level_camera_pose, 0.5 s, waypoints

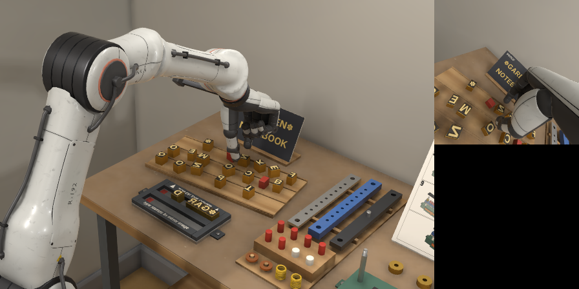R 79 809 1332, 3 100 1, 50 -2 87, 21, tips 21 37 177, 22 96 178, 9 62 105, -14 57 94, -30 55 85. Base. Camera 870, 1 52 86, 100 -3 0
R520702583503600501550498587021t500500500i500500500m500500500r500500500l500500500 B500500500

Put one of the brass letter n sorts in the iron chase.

R521703585502600503544497590021i500499500r500500499
